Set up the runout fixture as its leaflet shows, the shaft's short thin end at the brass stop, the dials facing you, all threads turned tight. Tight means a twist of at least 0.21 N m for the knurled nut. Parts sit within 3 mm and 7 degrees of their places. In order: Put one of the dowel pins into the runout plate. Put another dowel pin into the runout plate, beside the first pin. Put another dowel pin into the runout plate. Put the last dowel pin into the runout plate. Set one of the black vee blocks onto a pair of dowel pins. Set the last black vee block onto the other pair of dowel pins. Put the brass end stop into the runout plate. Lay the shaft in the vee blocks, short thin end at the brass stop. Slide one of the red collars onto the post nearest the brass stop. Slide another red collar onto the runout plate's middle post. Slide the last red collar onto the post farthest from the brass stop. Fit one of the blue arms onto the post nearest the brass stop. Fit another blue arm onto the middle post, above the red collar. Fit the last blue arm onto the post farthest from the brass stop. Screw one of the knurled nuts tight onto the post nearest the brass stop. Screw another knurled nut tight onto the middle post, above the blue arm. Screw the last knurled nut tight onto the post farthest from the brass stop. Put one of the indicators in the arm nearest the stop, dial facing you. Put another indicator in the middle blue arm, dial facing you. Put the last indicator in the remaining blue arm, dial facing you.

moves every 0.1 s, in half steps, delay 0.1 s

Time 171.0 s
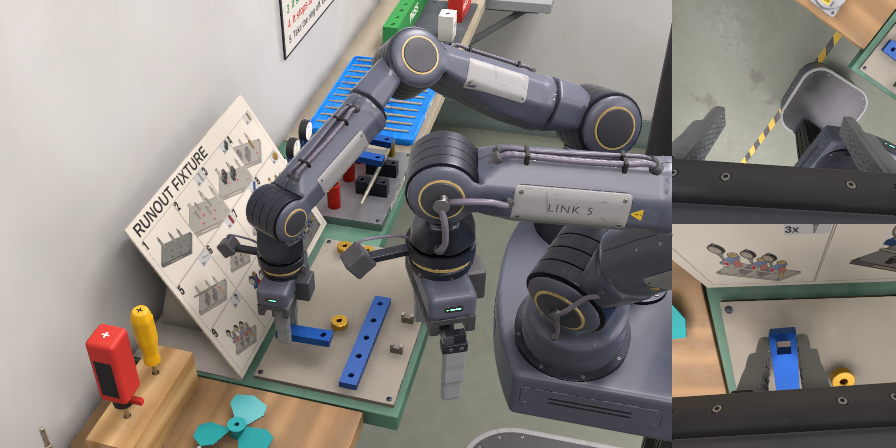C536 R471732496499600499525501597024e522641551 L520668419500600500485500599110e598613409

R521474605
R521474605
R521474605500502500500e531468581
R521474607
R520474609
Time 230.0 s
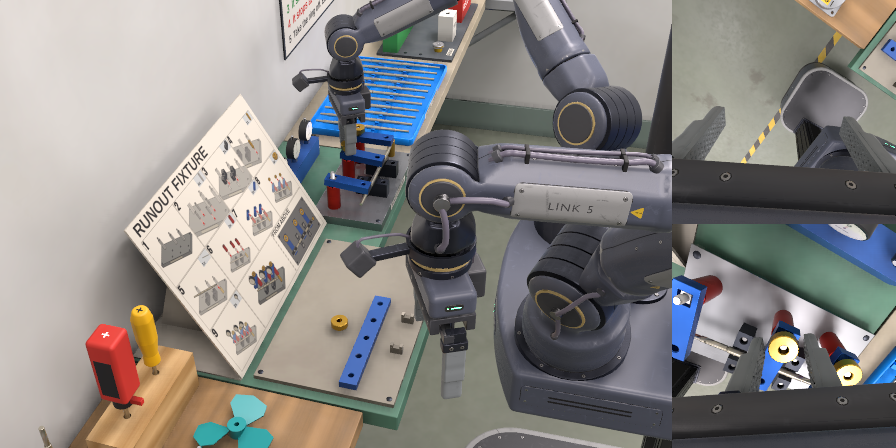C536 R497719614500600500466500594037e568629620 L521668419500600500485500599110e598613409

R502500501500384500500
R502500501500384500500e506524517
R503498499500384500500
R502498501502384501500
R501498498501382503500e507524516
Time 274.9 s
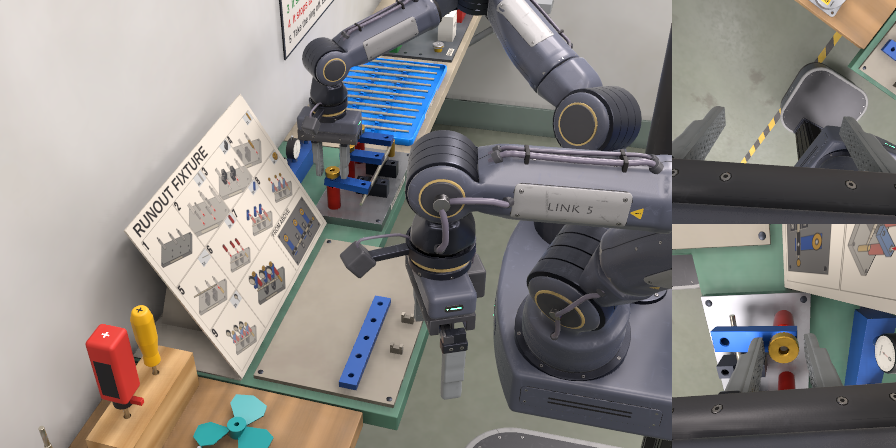C536 R489720590500600500401500516037e558640621 L520668419500600500485500599110e598613409

R502498501500382500500
R502498501500382500500
R502498501500384500500e499520508
R501498498500384500500
R501500498500390500463e499522508
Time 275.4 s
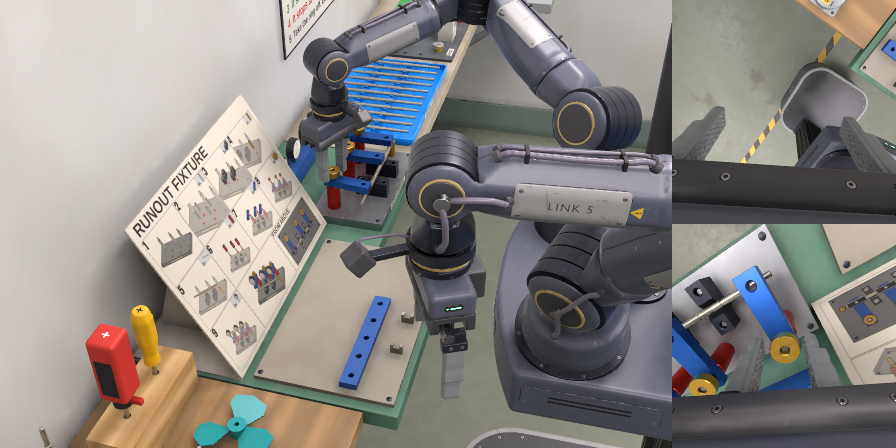C536 R489720591500600500441500419037e558646624 L521668419500600500485500599110e598613409

R503498499500432500500
R504500501500474500500
R502498501
hold
hold
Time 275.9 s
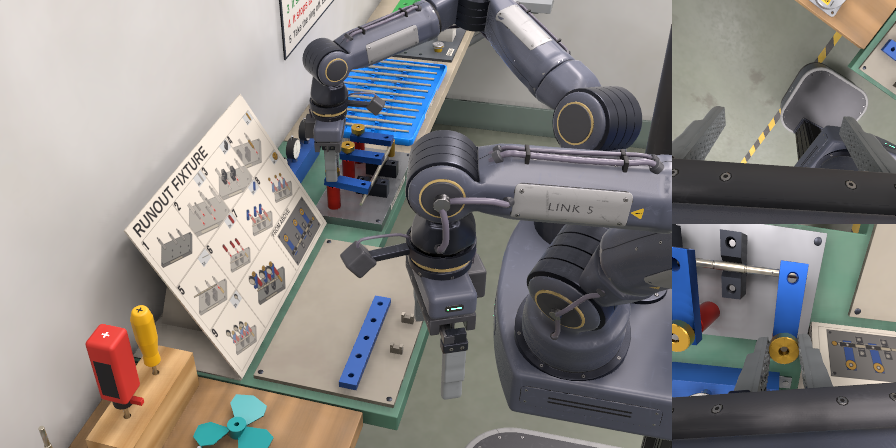C536 R489720591500600500490500400026e558649625 L521668419500600500485500599110e598613409

R503498499500508500500
R503498499500550500500e501494498
R503498499500594500500
R502498501500612500500e501480492
R502498501500616500500
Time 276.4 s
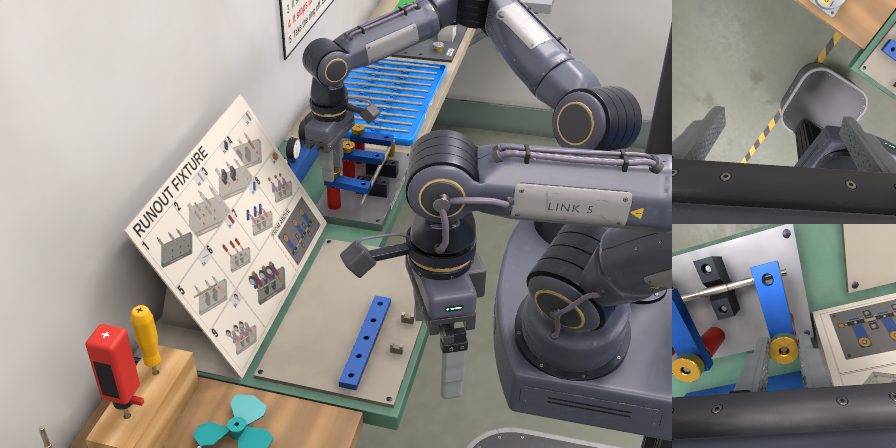C536 R489720590500600500446500416026e558648625 L521668419500600500485500599110e598613409

R502498501500616500500e499480491
R502498501500618500500
R502498501500616500500e500478489
R502498501500620500500
R502498501500618500500e499478487
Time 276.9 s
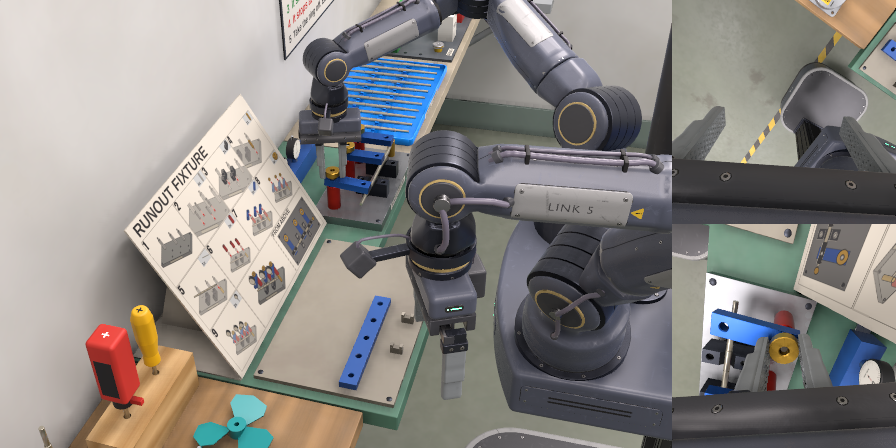C536 R489720590500600500400500507026e558642622 L521668419500600500485500599110e598613409

R502498501500618500500
R502498501500618500500
R503498499500618500500e498478484
R504498500500616500500
R504498500500618500500
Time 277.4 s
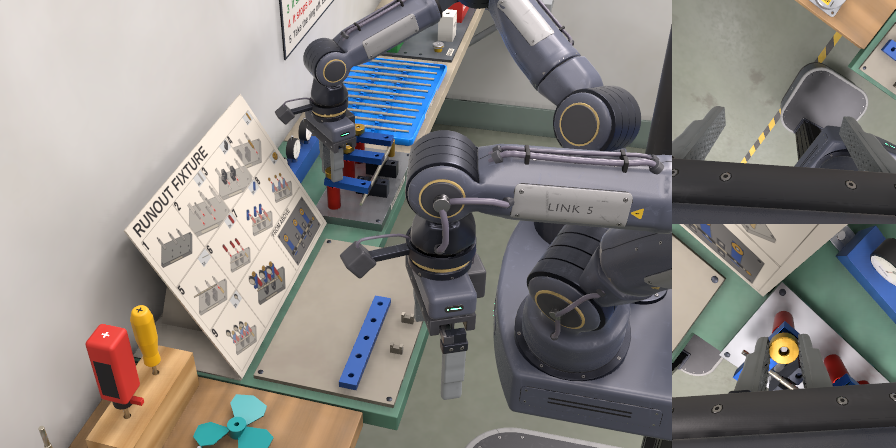C536 R489720590500600500451500587026e558635618 L520668419500600500485500599110e598613409

R504498500500618500500e496478481
R504498500500618500500
R504498500500618500500
R503498499500618500500e495480481
R503498499498618499500
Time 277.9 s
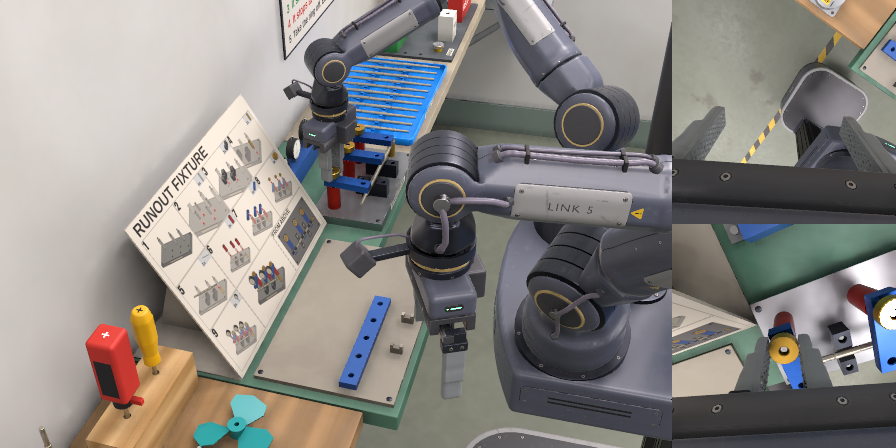C536 R489720591499600500564500577026e557629612 L520668419500600500485500599110e598613409

R503498499498616499500
R503498499500616500500e496482477
R503498499500616500500
R503498499500618500500
R503498499500608500511
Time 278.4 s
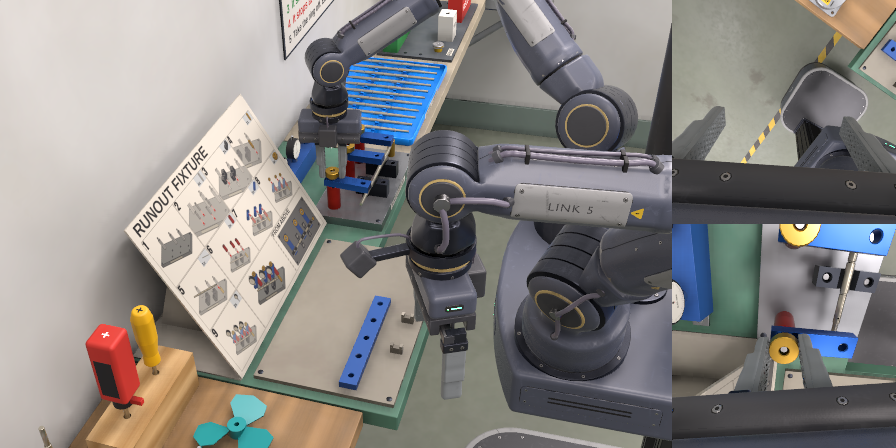C536 R489720591500600500598500478026e556624606 L521668419500600500485500599110e598613409

R503498499500568500500
R503498499500528500500
hold
hold
hold
R502500501500450500500e504512519
